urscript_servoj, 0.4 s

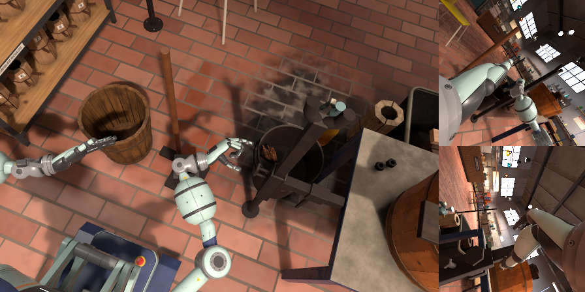R joints 71 31 -69 83 -23 -98 34, 706 -356 727, 16 -93 -34, 81 -7 59, 58, tips 15 -3 125, 15 97 125, 7 43 74, -10 40 66. L joints 98 64 -102 130 145 9 36, 468 47 800, -10 -100 0, -99 10 3, 28, tips 55 -104 75, 26 -140 101, 5 -154 102, -18 -145 97. Torso joints 13. Camera 291 -354 1719, 39 8 -92, 36 -93 7
servoj([1.2477, 0.5486, -1.2121, 1.4440, -0.4099, -1.7132, 0.5936]) # right
rq_move(102) # right
set_thumb([0.015, -0.003, 0.125]) # right
set_index([0.015, 0.097, 0.125]) # right
set_middle([0.007, 0.043, 0.074]) # right
set_ring([-0.010, 0.040, 0.066]) # right
servoj([1.7126, 1.1159, -1.7718, 2.2757, 2.5297, 0.1577, 0.6304]) # left
rq_move(180) # left
set_thumb([0.055, -0.104, 0.075]) # left
set_index([0.026, -0.140, 0.101]) # left
set_middle([0.005, -0.154, 0.102]) # left
set_ring([-0.018, -0.145, 0.097]) # left
set_torso([0.013])

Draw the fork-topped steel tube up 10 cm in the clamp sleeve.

servoj([1.2618, 0.5924, -1.1079, 1.5823, -0.4218, -1.7483, 0.7457]) # right
rq_move(101) # right
servoj([1.7104, 1.1161, -1.7714, 2.2760, 2.5283, 0.1585, 0.6298]) # left
rq_move(179) # left
set_index([0.027, -0.143, 0.098]) # left
